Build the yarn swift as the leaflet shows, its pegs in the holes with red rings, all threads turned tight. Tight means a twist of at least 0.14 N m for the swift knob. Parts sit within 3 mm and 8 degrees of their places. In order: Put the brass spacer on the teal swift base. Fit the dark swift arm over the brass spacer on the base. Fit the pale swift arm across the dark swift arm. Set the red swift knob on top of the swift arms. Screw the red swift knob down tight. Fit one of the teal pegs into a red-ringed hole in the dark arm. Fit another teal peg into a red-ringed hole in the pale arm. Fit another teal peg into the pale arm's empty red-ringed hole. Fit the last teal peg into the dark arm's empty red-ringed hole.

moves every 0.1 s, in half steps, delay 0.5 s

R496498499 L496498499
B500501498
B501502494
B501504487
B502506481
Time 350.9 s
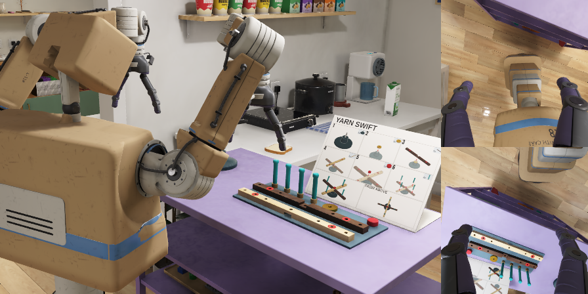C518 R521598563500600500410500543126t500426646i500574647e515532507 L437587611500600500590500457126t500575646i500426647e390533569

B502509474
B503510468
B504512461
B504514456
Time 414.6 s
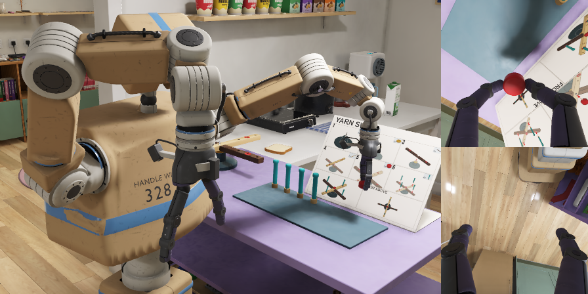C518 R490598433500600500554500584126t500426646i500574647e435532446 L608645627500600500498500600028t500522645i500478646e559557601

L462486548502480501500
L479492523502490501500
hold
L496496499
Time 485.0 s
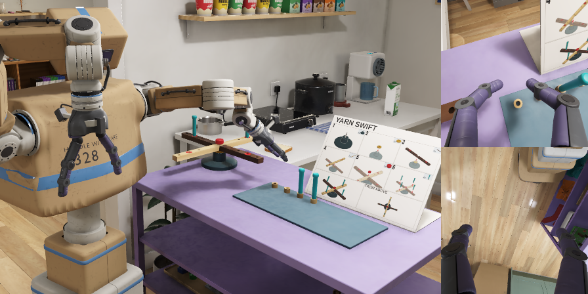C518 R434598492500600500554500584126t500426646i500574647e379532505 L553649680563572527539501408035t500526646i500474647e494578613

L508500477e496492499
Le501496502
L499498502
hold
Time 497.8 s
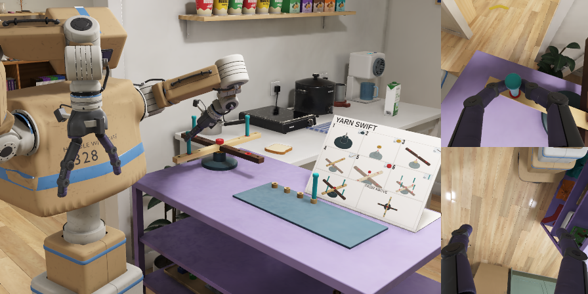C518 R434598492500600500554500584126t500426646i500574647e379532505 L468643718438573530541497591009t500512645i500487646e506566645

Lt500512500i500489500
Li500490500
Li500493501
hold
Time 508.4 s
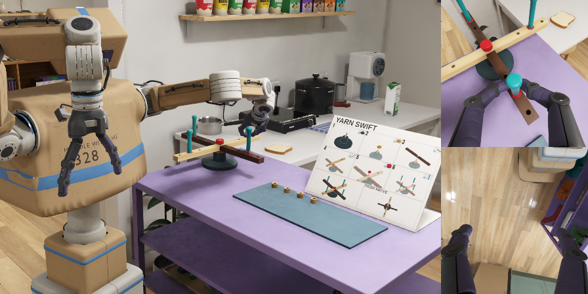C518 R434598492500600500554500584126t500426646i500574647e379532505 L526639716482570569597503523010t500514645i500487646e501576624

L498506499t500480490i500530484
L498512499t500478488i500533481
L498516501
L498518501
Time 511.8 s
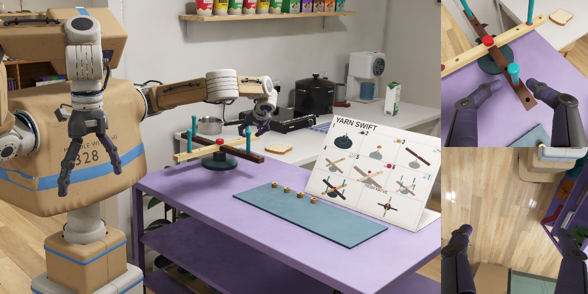C518 R434598492500600500554500584126t500426646i500574647e379532505 L527633707483570569597502522040t500529646i500472647e496571619

L500480484
hold
hold
hold
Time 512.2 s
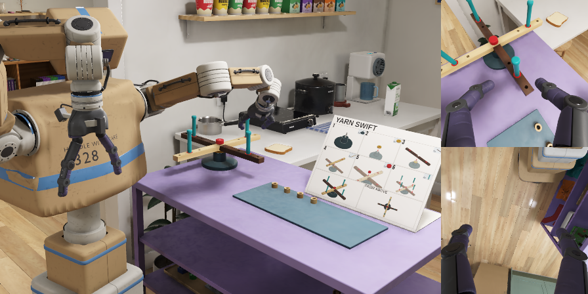C518 R434598492500600500554500584126t500426646i500574647e379532505 L528623697483570569597502522064t500540646i500460646e490565614

hold
hold
hold
hold
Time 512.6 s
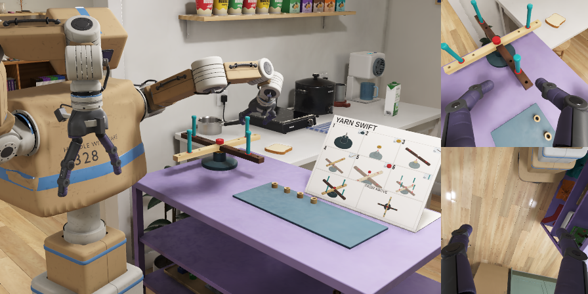C518 R434598492500600500554500584126t500426646i500574647e379532505 L529620694482570569597502523064t500541646i500460646e489564614

hold
hold
hold
hold
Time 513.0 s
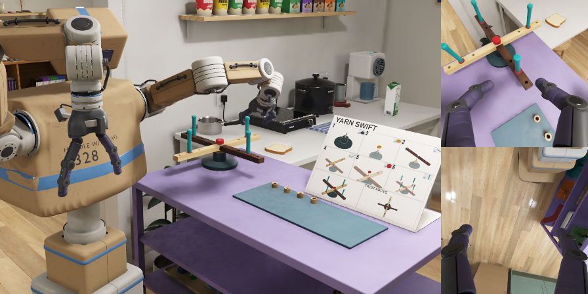C518 R434598492500600500554500584126t500426646i500574647e379532505 L529620694482570569597503523064t500541646i500460646e489564614

hold
hold
hold
hold
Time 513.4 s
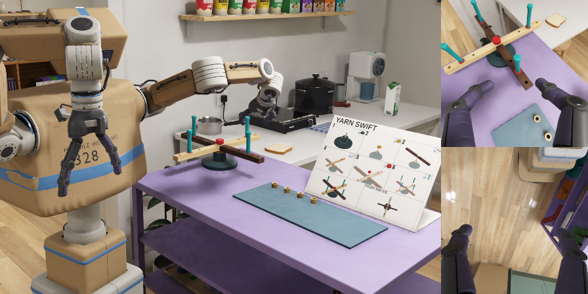C518 R434598492500600500554500584126t500426646i500574647e379532505 L529620694482570569597503523064t500541646i500460646e489564614

done
